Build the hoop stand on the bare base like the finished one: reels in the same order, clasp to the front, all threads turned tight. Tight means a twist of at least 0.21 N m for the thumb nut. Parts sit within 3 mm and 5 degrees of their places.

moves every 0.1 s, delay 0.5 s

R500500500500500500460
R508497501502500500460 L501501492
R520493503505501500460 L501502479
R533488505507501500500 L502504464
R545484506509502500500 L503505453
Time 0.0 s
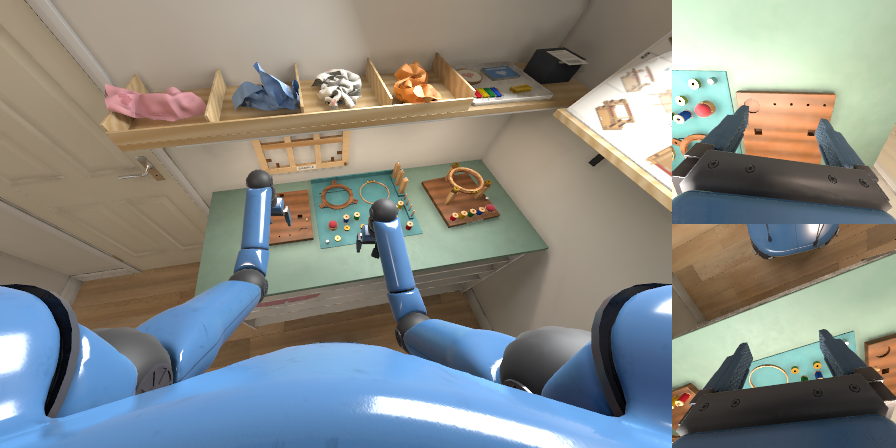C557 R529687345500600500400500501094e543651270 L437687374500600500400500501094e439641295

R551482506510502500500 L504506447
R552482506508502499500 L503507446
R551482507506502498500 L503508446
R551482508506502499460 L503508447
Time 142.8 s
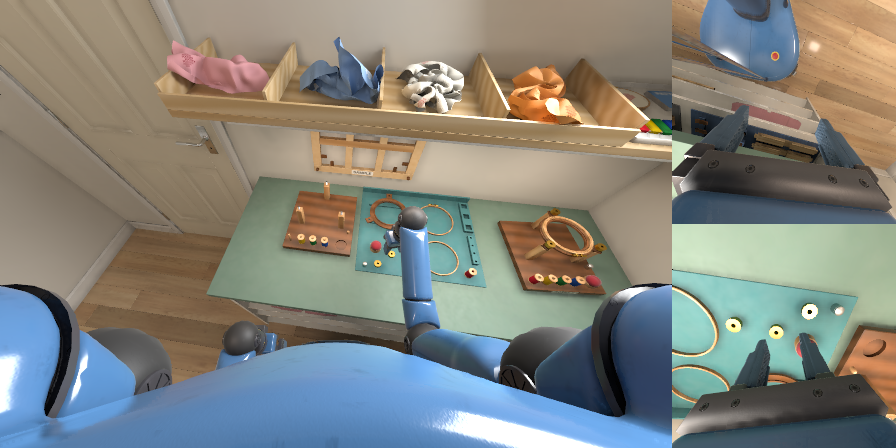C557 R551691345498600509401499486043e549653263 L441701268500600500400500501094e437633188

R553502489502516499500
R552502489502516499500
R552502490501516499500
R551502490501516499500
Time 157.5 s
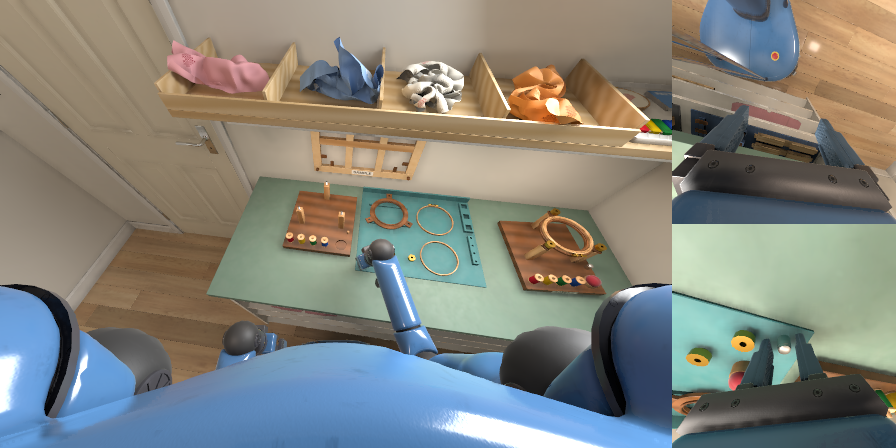C557 R524709340491597524407500464033e548655248 L441701268500600500400500501094e437633188

hold
hold
hold
R498492505
R495484511
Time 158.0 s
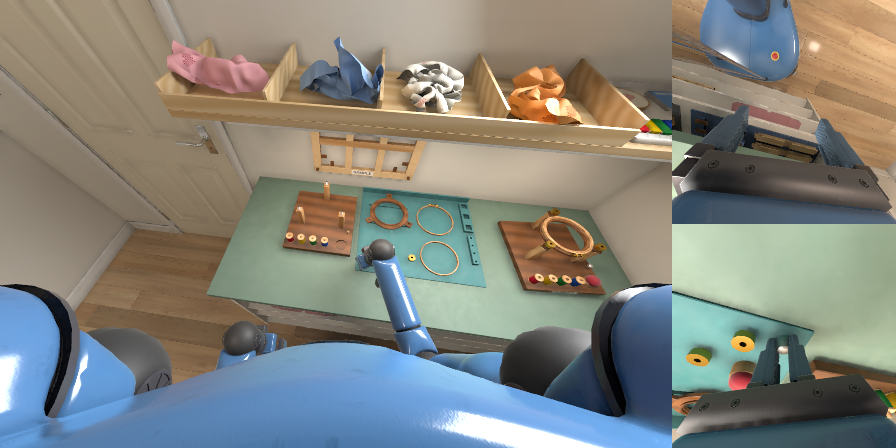C557 R524709340491597524407500464017e548655248 L441701268500600500400500501094e437633188

R489483523
R485486534
R482487540
R482488541500501500500
R482489540
R483491537
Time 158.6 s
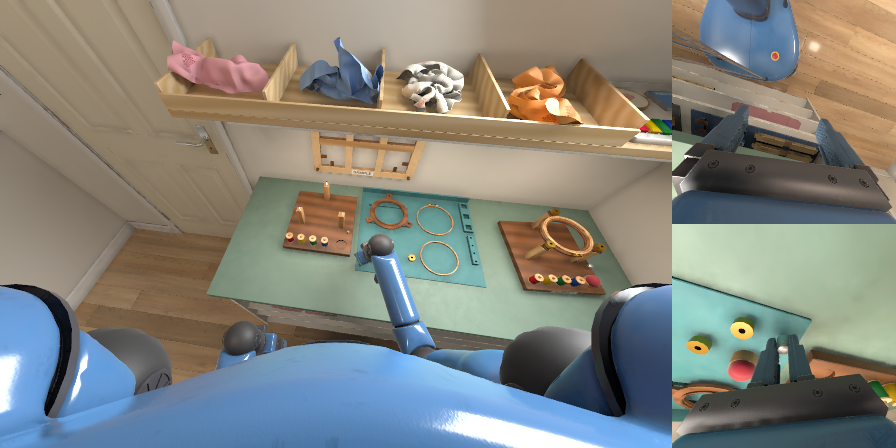C557 R522705344491597524407500464017e547654251 L441701268500600500400500501094e437633189

R486494530
R490497523
R494499514
R497501507
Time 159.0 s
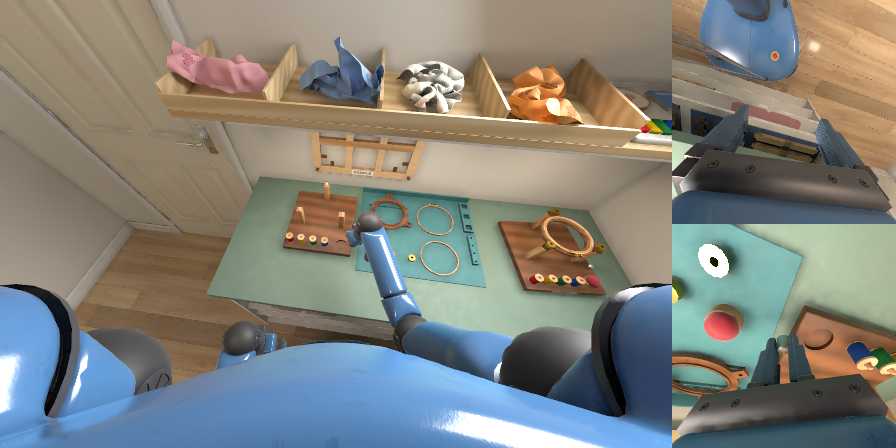C557 R515700361491597524407500465017e542652268 L441701267500600500400500501094e437633188

hold
hold
hold
R500500500
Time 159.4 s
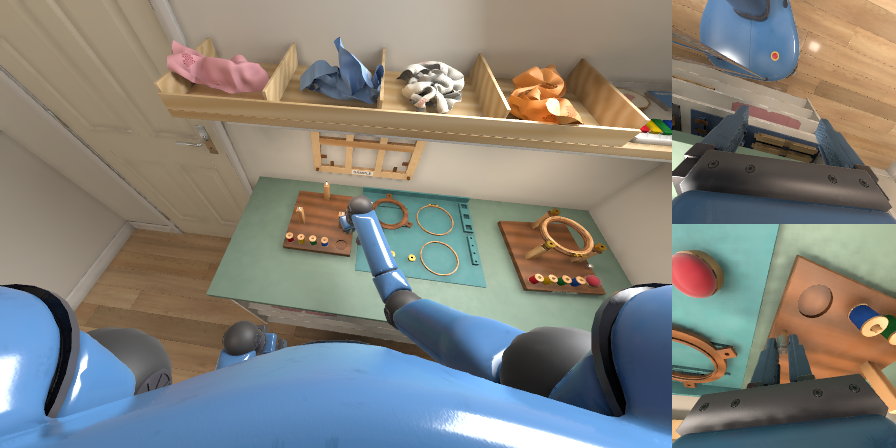C557 R509698374491597524407500464017e537646282 L441701268500600500400500501094e437633188

hold
hold
hold
R500502500
R500504500
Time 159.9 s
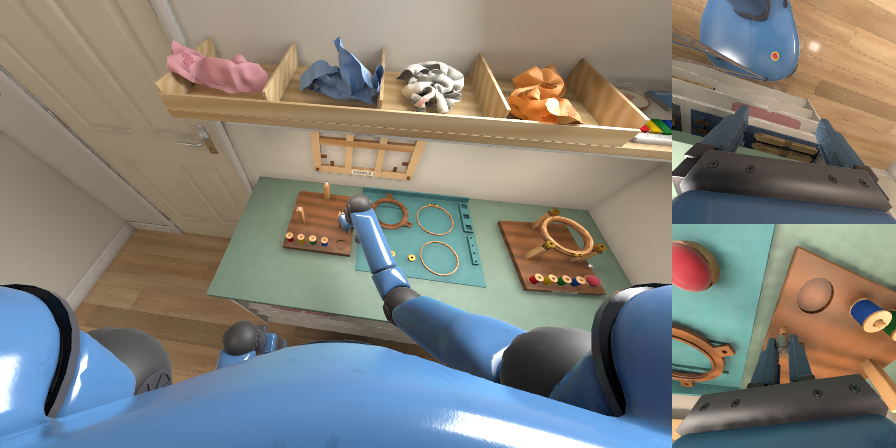C557 R509698375491597524407500464017e537646284 L441701268500600500400500501094e437633188

R500504500
R500504500
R500505500
R500505500
R500504500
R500504500
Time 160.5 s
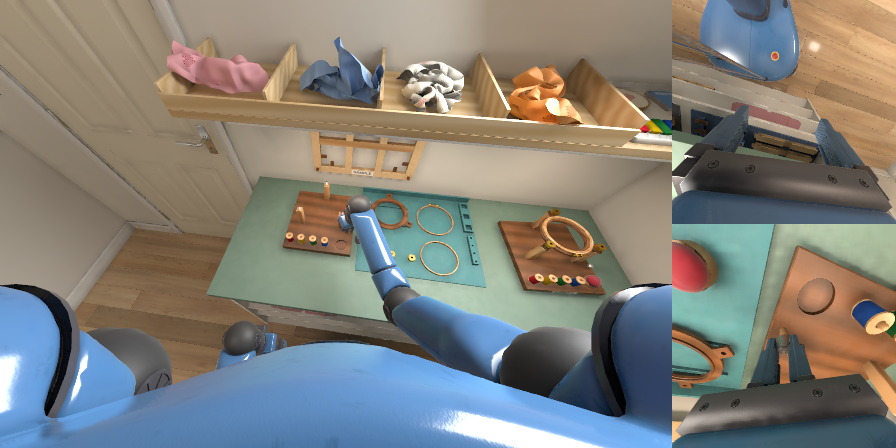C557 R509699375491597524407500465017e537646284 L441701268500600500400500501094e437633188

R500505499
R500505500
R500505500
R500504500
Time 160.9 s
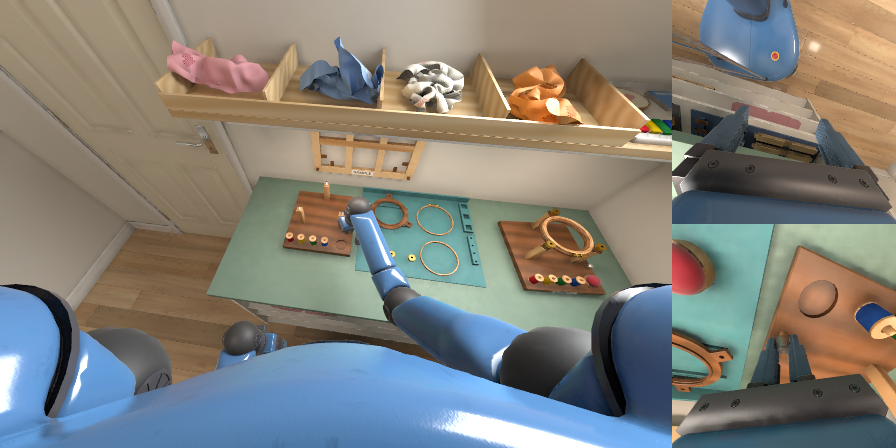C557 R509701375491597524407500464017e537646284 L441701268500600500400500501094e437633188

hold
hold
R500502500500500500511
hold
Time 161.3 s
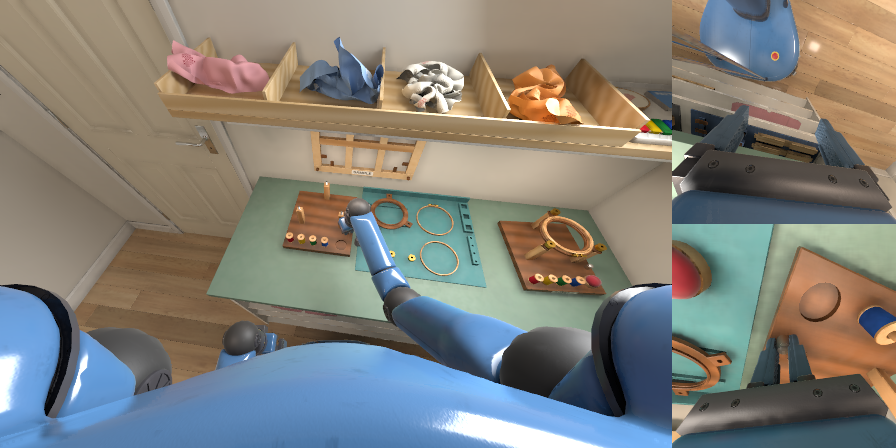C557 R509704375491597524407500464017e537646284 L441701268500600500400500501094e437633188

hold
hold
R500500500
hold
hold
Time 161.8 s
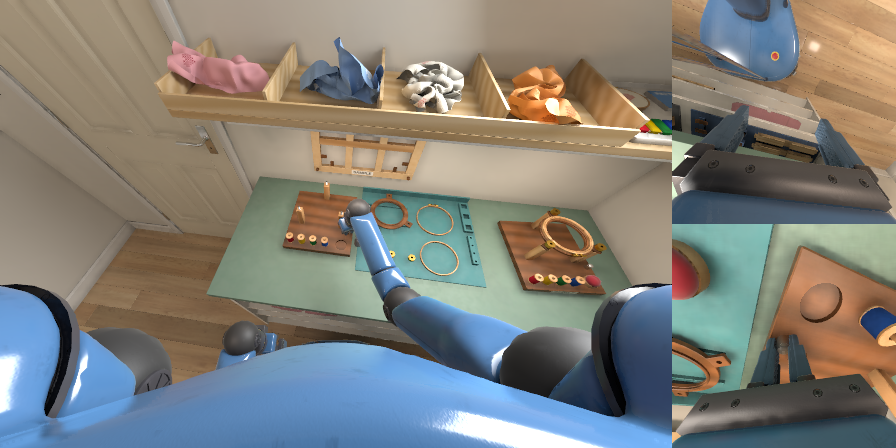C557 R509704375491596525407500465017e537646284 L441701268500600500400500501094e437633189

hold
R500490500500500500534
R502482499
R509480495498503499500
R519483489495505498500
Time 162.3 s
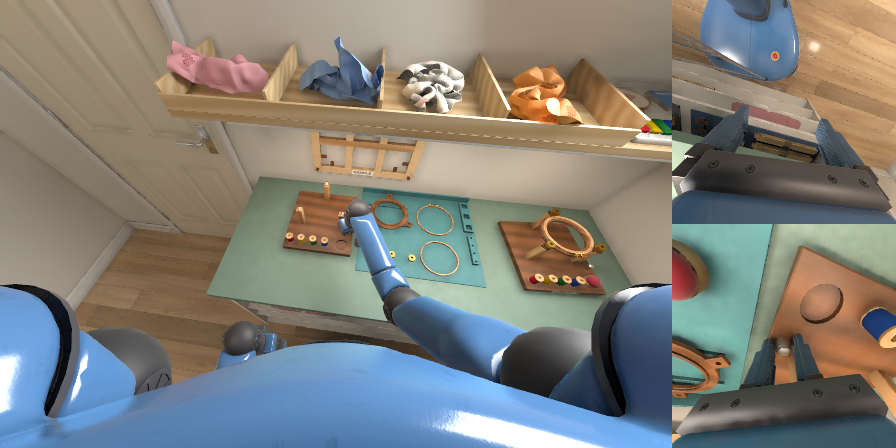C557 R509705375491597524407500465028e537646284 L441701267500600500400500501094e437633188

R530487483492507498500
R538493478490510498500
R541497476489511497500
R540499476489510497500
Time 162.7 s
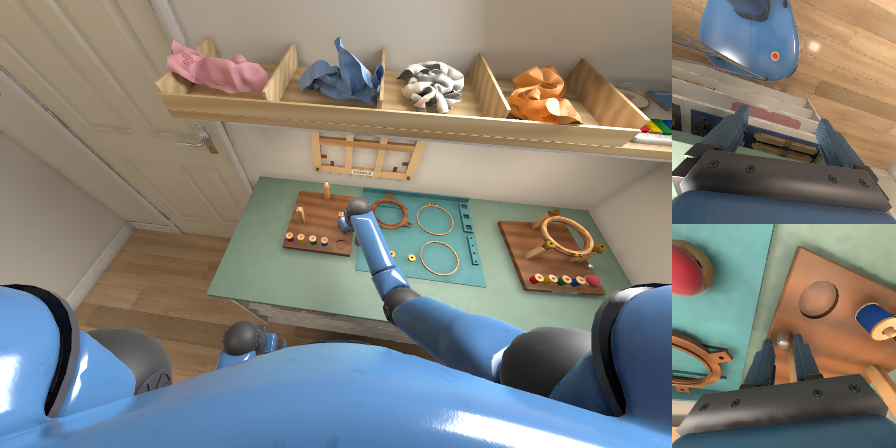C557 R509701375491597525407500464028e537646283 L441701268500600500400500501094e437633188

R532500481491508498500
R523502486494506499500
R514503491496504499500
R508503495
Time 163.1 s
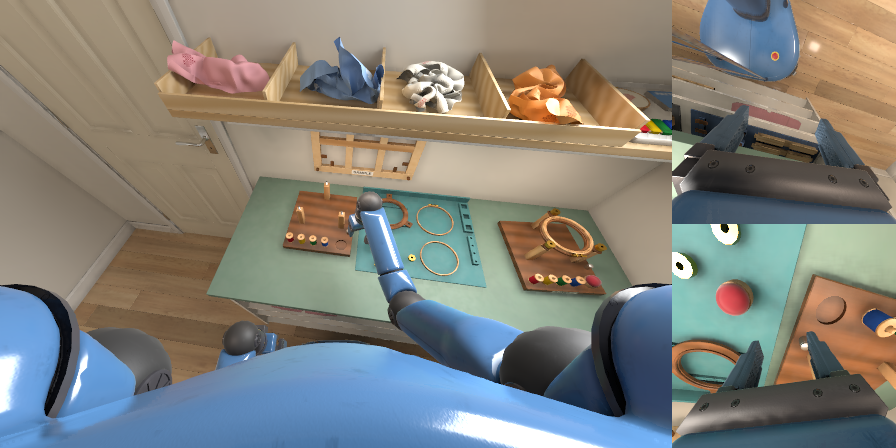C557 R521695367496599515403500475062e540647281 L441701268500600500400500501094e437633188

hold
hold
hold
hold
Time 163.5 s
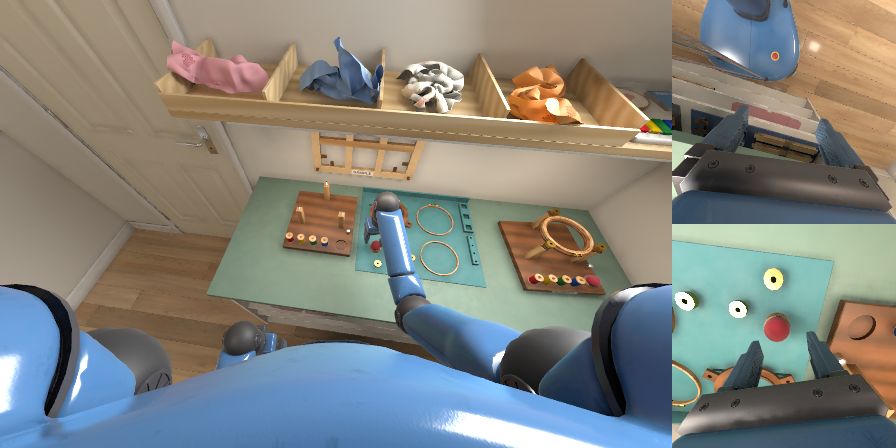C557 R535695359499600502401500487062e544648279 L441701268500600500400500501094e437633188

hold
R500509501
R500518502
R500520501
R500519501
R500516500
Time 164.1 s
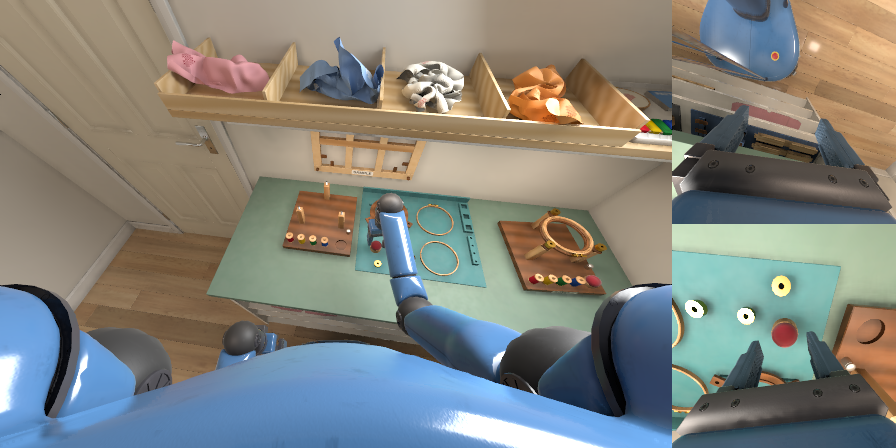C557 R537696357500600500401500489062e545649278 L441701268500600500400500501094e437633188

R500512500
R500506500
hold
hold
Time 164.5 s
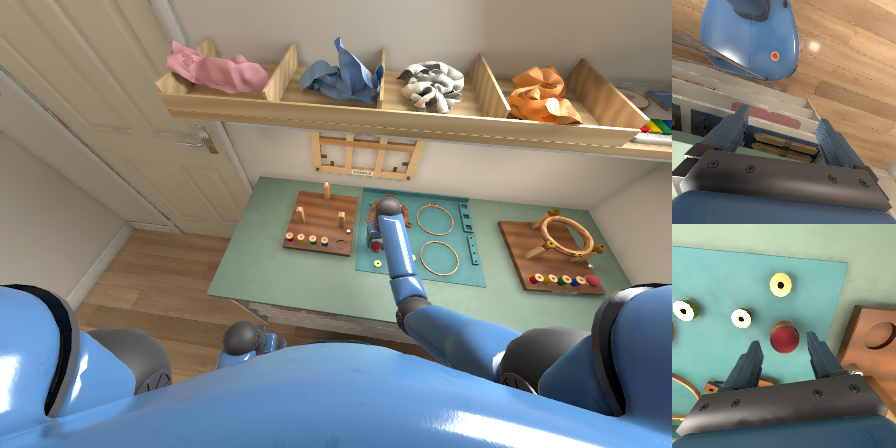C557 R537702358500600500401500489062e545649278 L441701268500600500400500501094e437633188

R500500500499500500475
hold
hold
hold
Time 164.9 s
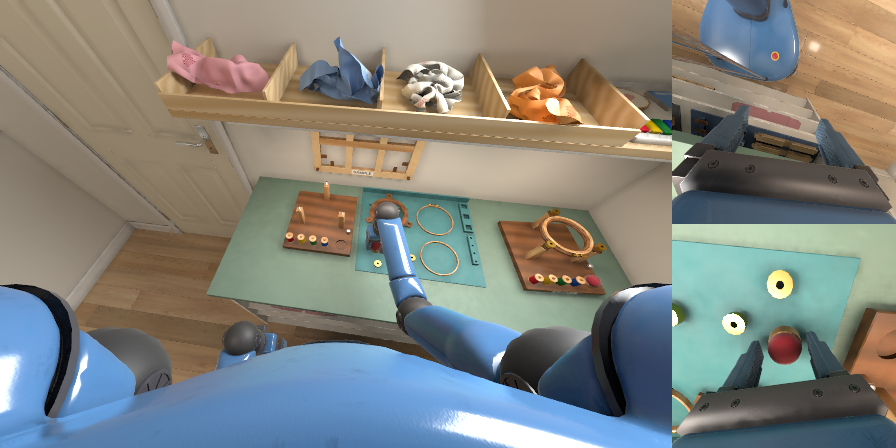C557 R537707358500600500401500489062e545649278 L441701268500600500400500501094e437633188

hold
hold
hold
hold
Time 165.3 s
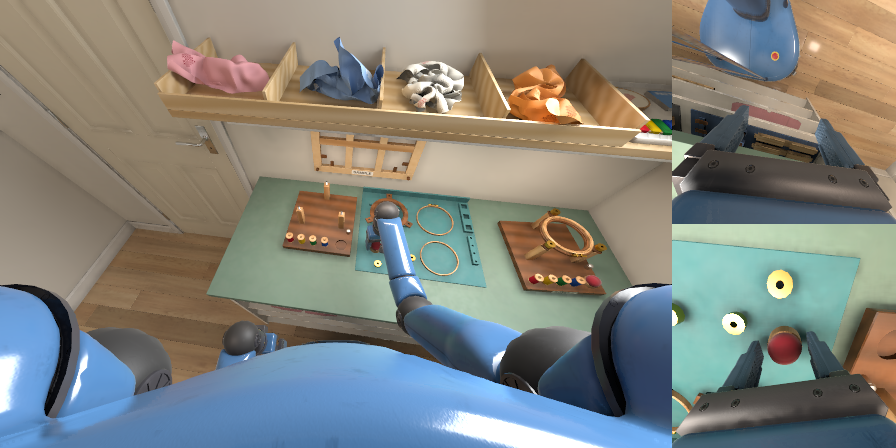C557 R537707358500600500401500489062e545648279 L441701268500600500400500501094e437633188

R495487500500499500490
R487476500500498500500
R470478501500494500500
R454485501500491500500
R447491502500489500500
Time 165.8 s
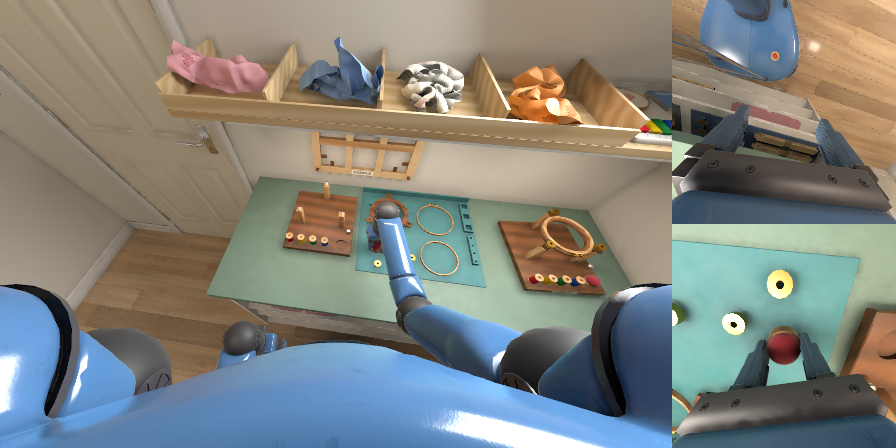C557 R537707358500600500401500489044e545648279 L441701268500600500400500501094e437633188

R447496502500489501500
R453501502500491501500
R462502502500493500500
R476503501500495500500
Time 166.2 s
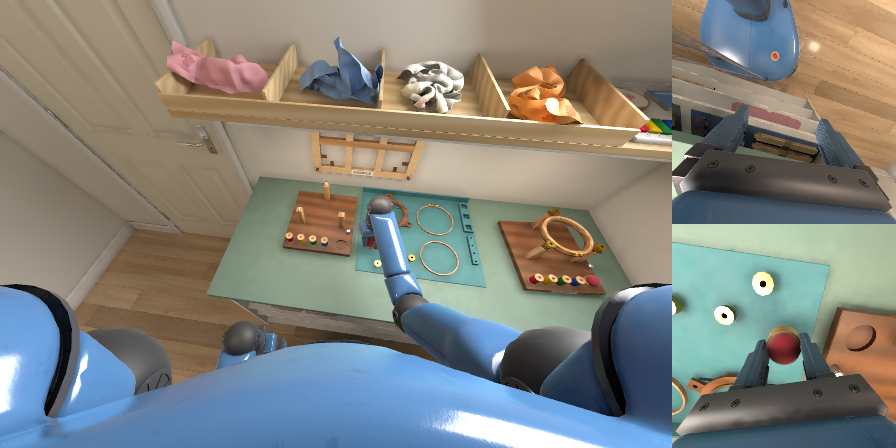C557 R527699359500600500402500483044e542648280 L441701268500600500400500501094e437633188

R488504500500497501500
hold
hold
hold
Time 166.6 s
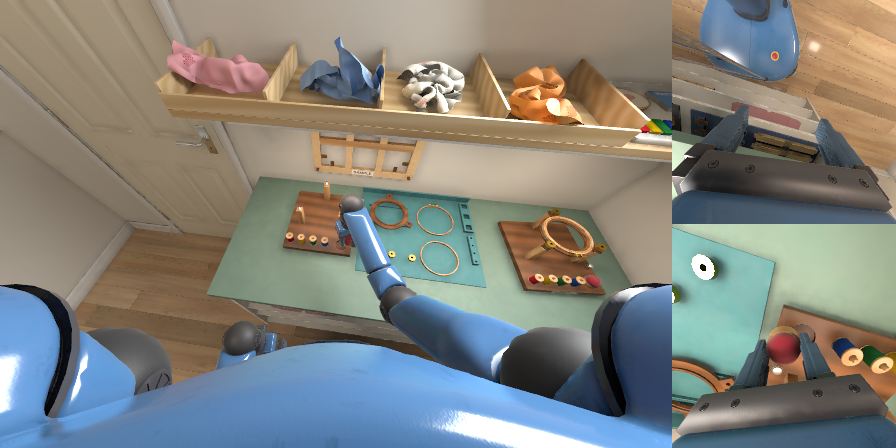C557 R506698360500600500405500468044e535645284 L441701268500600500400500501094e437633188

hold
hold
R500501500
R500503499
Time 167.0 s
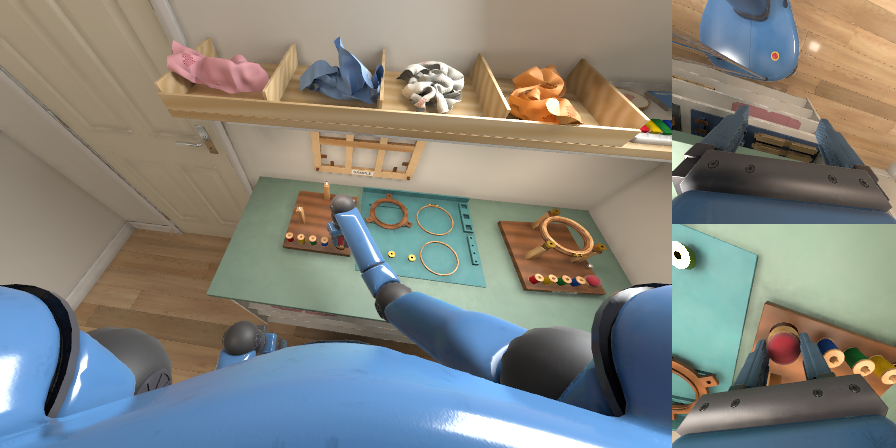C557 R501700360500600500406500465044e531644286 L441701268500600500400500501094e437633188

R500504499
R500504500
R500504500
R500504500
R500504500
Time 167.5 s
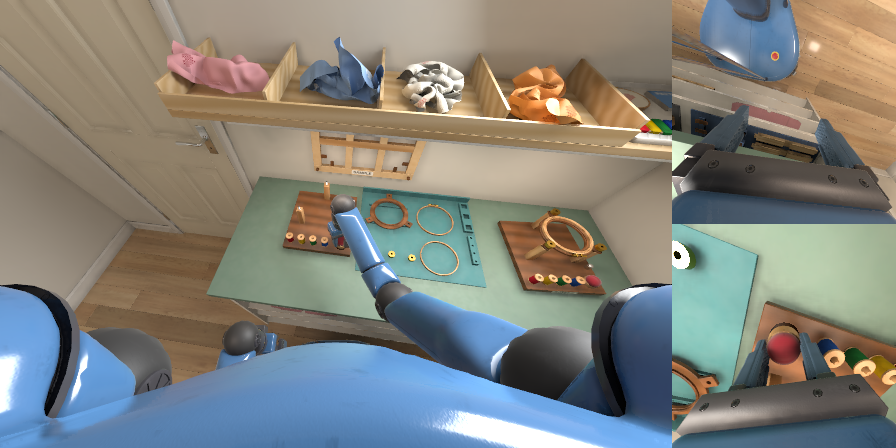C557 R501700360500600500406500465044e532644286 L441701268500600500400500501094e437633188

R500504500
R500504500
R500504500
R500503500
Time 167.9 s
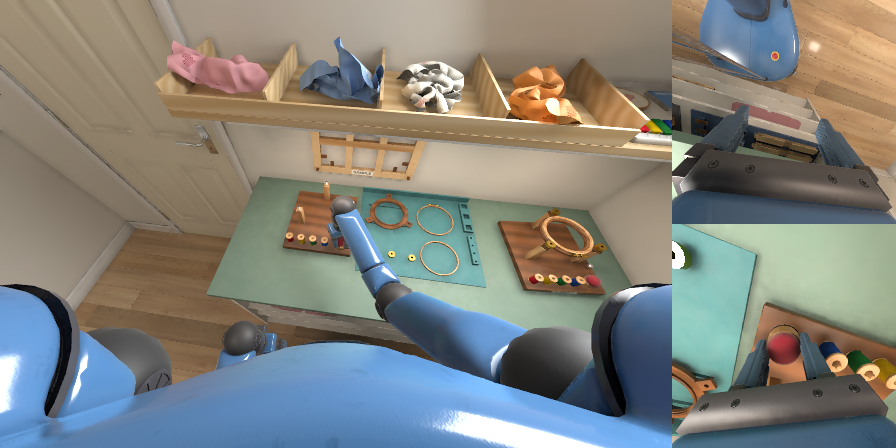C557 R501702360500600500406500465044e532644286 L441701268500600500400500501094e437633188

hold
hold
R500500500
hold
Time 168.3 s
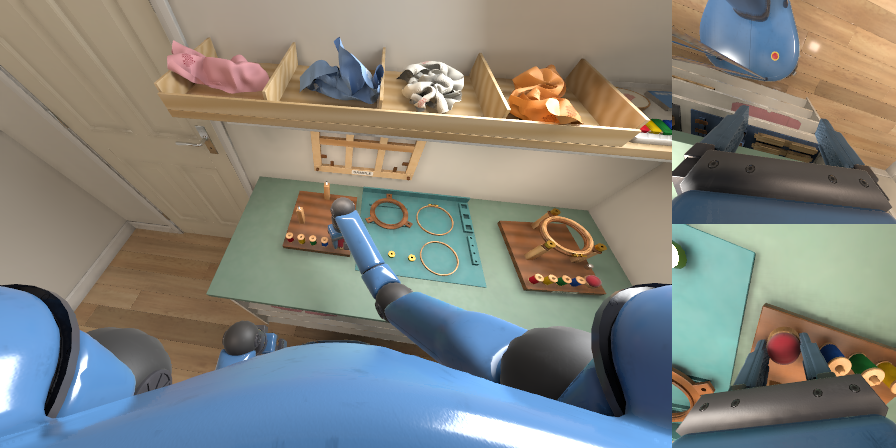C557 R501704360500600500406500465044e532644286 L441701268500600500400500501094e437633188

hold
hold
R500500500500500500512
hold
hold
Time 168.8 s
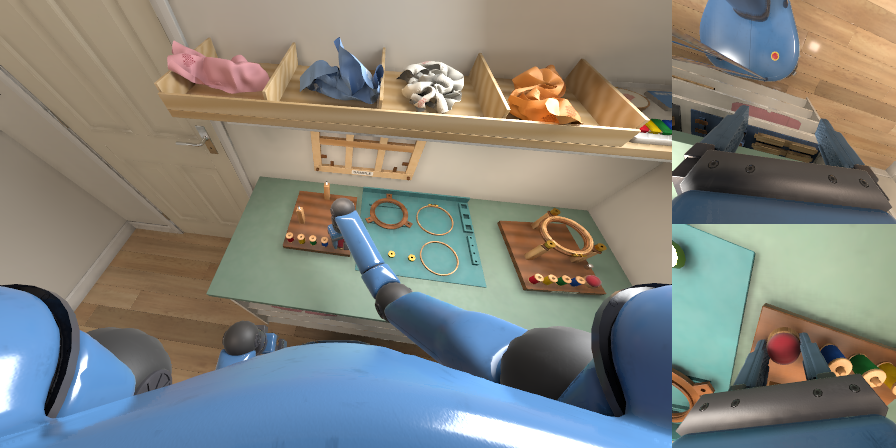C557 R501704360500600500406500465044e531644286 L441701268500600500400500501094e437633188

hold
hold
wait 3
R500490500
R501479500
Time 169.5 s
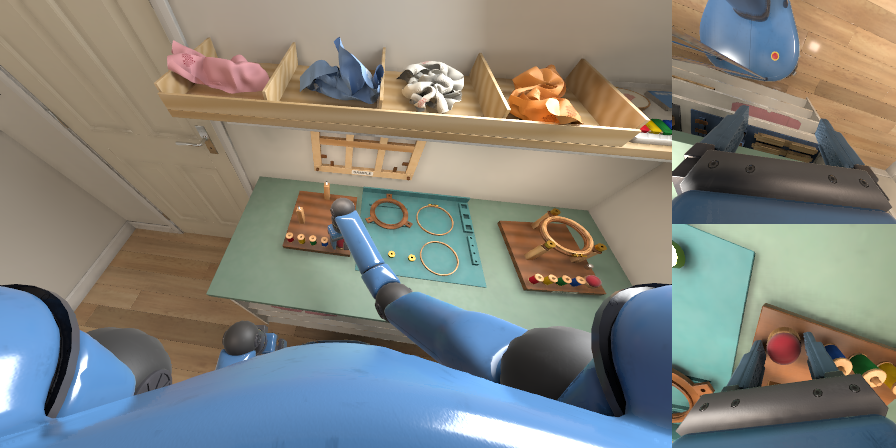C557 R501704360500600500406500465056e531644286 L441701268500600500400500501094e437633188

R506471502500501500500
R513469506500503500500
R526473514502506500500
R539480521503508501500
R546487524503509501500
R548492525503510501500
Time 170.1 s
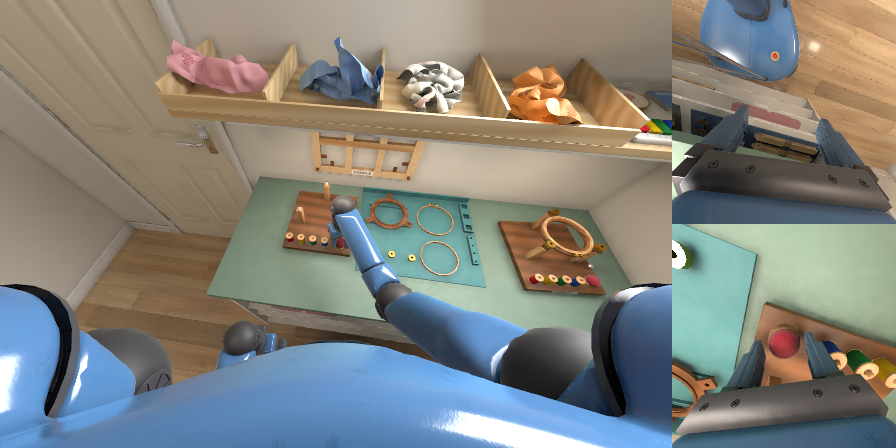C557 R501700360500600500406500465056e532644286 L441701268500600500400500501094e437633188

R549496525503510500500
R549498526503510500500
R548502525503510500500
R548505525504509500500
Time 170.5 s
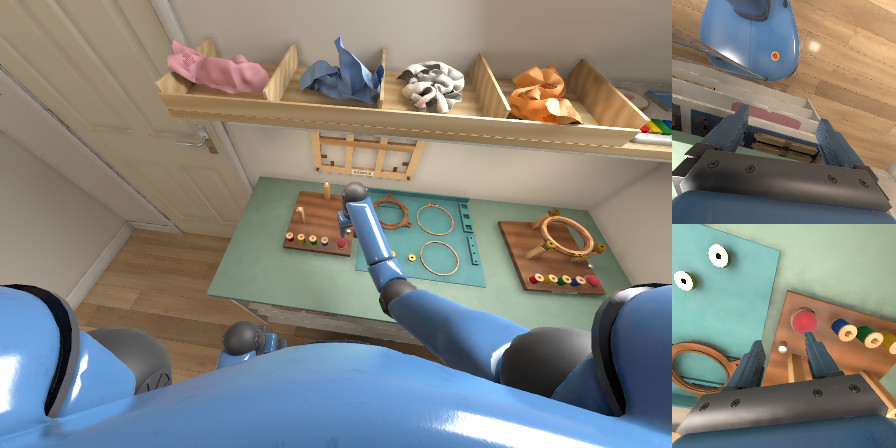C557 R512688366499600503404500472056e536643289 L441701268500600500400500501094e437633188

R548508525504509500500
R547511525504510499500
R547514524504510499500
R545515523503509500500
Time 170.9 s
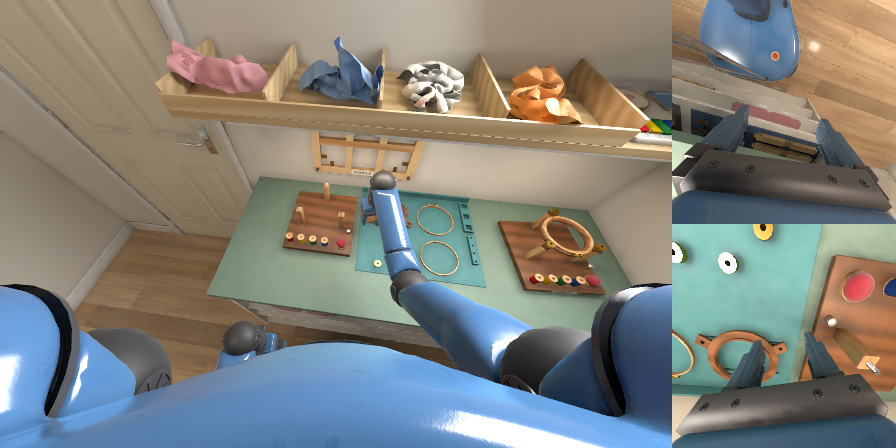C557 R534686376499600507401500487056e543641294 L441701268500600500400500501094e437633188

R538514520503508500500
R530513516503506499500
R518511509502503499500
R508507504501502499500
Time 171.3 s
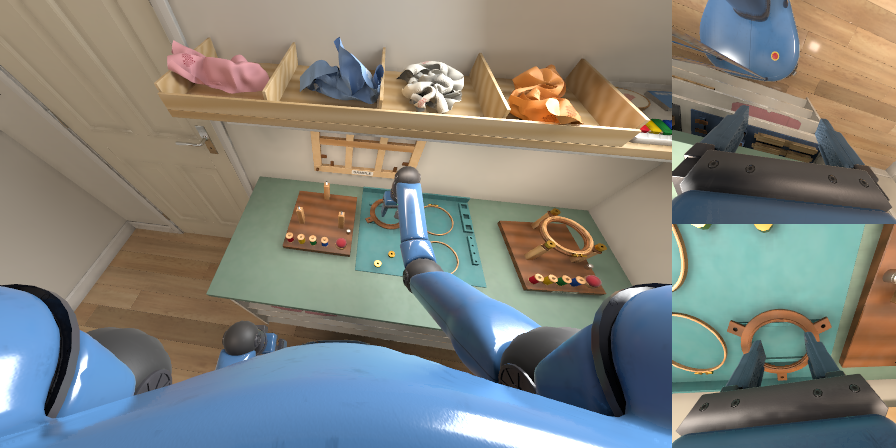C557 R555690387500599512400500502056e551637300 L441701268500600500400500501094e437633188

R502503501
hold
hold
hold
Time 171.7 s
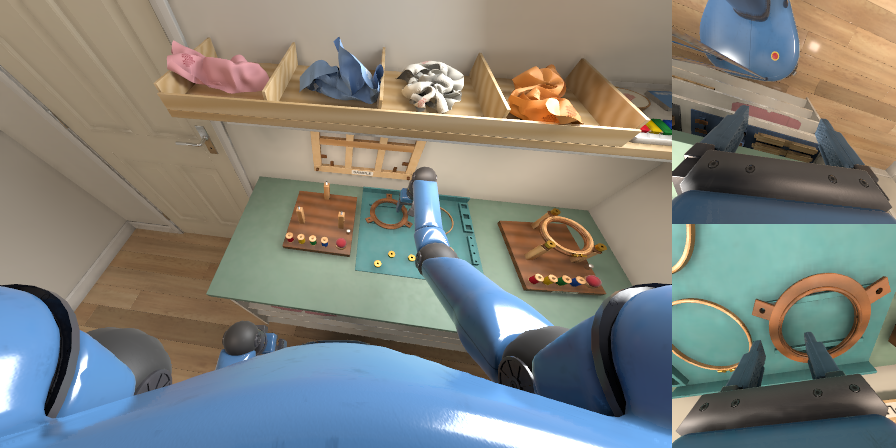C557 R572696396502599516401500514056e558630308 L441701268500600500400500501094e437633188

hold
R500509502500500500486
R500517503
R500520502
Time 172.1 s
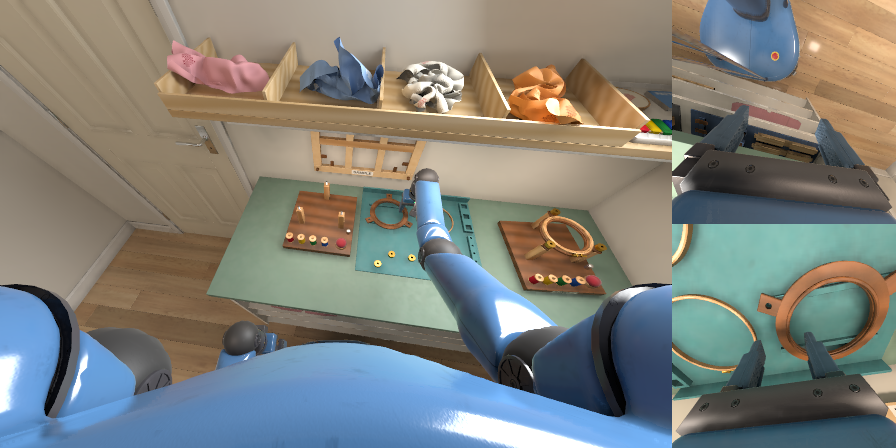C557 R575698397503599517401500516056e559628309 L441701268500600500400500501094e437633188

R500520501
R500516501
R500511500
R500505500
hold
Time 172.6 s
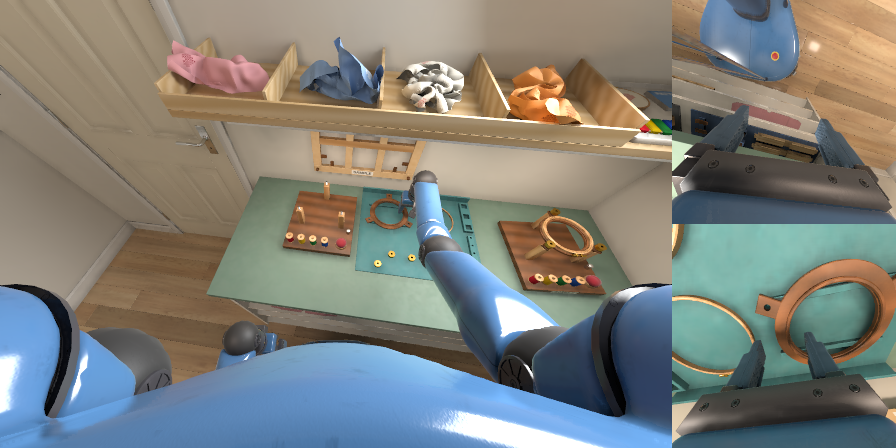C557 R575702398503599517401500516056e559627311 L441701268500600500400500501094e437633188

R500500500
hold
R500500500500500500473
hold
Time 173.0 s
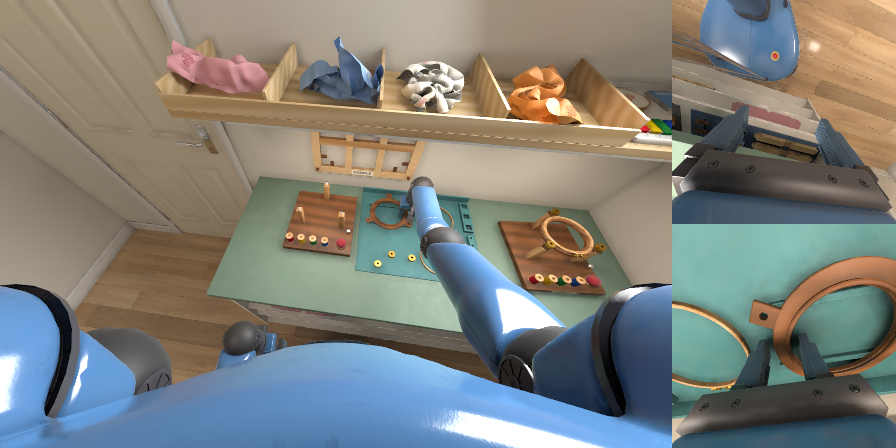C557 R575709398503599517401500516042e560623314 L441701268500600500400500501094e437633188

hold
hold
hold
hold
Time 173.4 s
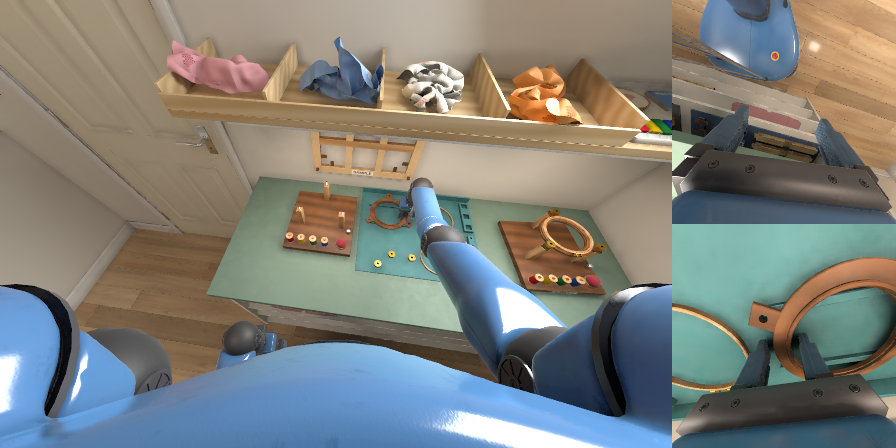C557 R575710398503599517401500516042e560622315 L441701268500600500400500501094e437633188

hold
hold
R500489498500501500490
R501478495500502500500
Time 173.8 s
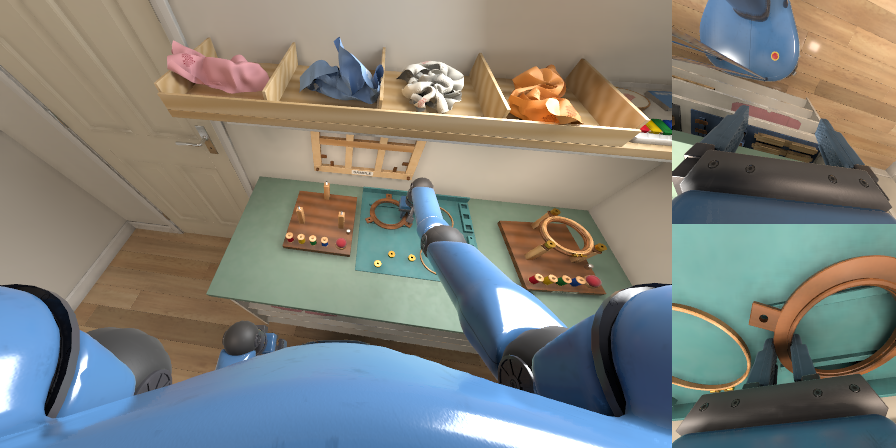C557 R575710398503599517401500516023e560622315 L441701268500600500400500501094e437633188

R502470488500504500500
R504464482500506500500
R505460478500507501500
R505459476500508501500
R506460476499509500500
R506461477499508500500
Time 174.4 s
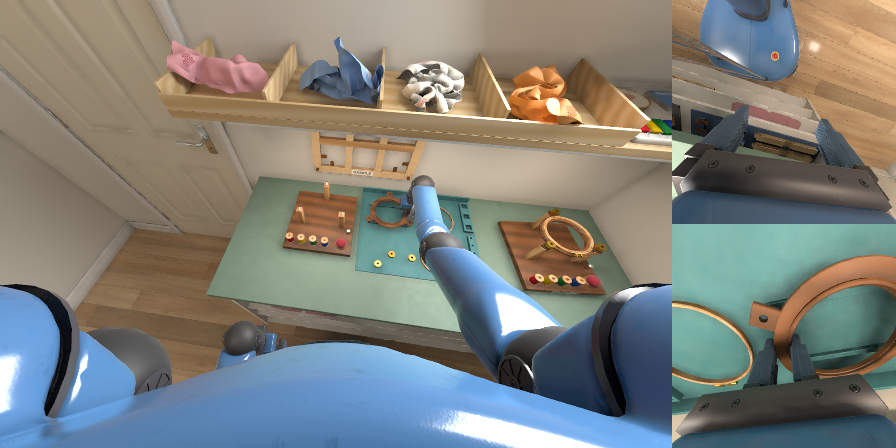C557 R575705397503598517401501517023e559627311 L441701267500600500400500501094e437633188

R505467480499507500500
R504476484499506500500
R503485489500504500500
R502493494500503500500
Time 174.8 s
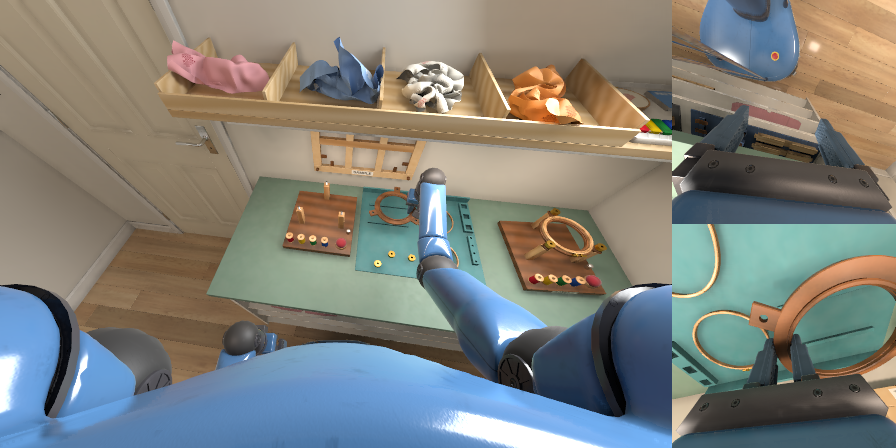C557 R576688388504598517404500527023e558636300 L441701268500600500400500501094e437633188

R501498497
R500499499
hold
hold
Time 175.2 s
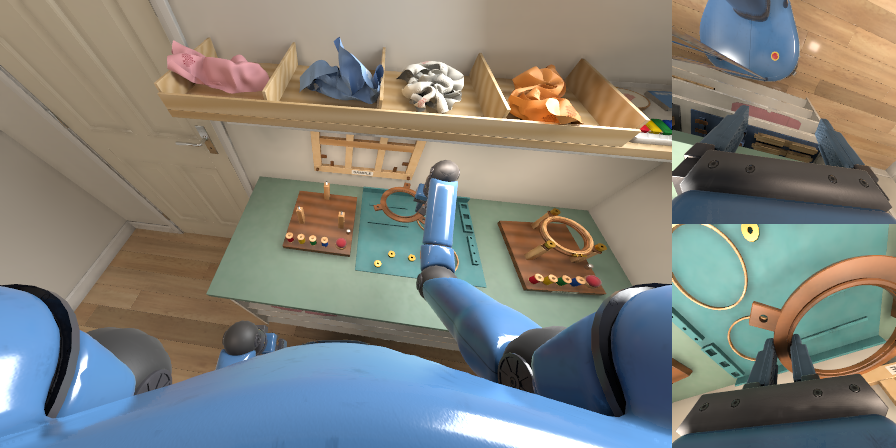C557 R578674379507598516407500537023e559640295 L441701268500600500400500501094e437633188

B500502502
B502511510
B504526522
B505540533
